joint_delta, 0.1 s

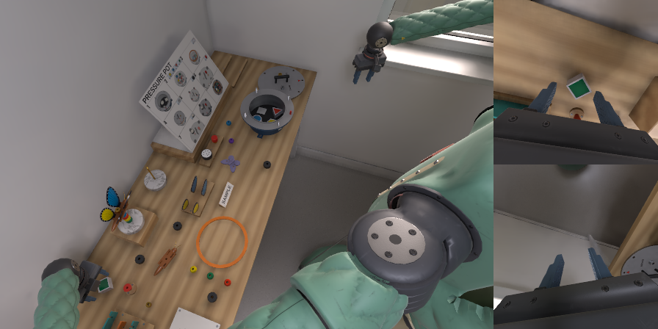R joints 86 77 -109 121 -103 70 -107, 585 -442 179, 0 0 -100, 45 89 0, 47. L joints 72 85 -106 85 91 -55 35, 563 815 53, 0 0 -100, 57 -82 0, 70. Torso joints 833. Base. Camera 126 475 1073, 42 -28 -86, -61 -79 -4

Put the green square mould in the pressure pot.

L499500500501499501501500 B500500500
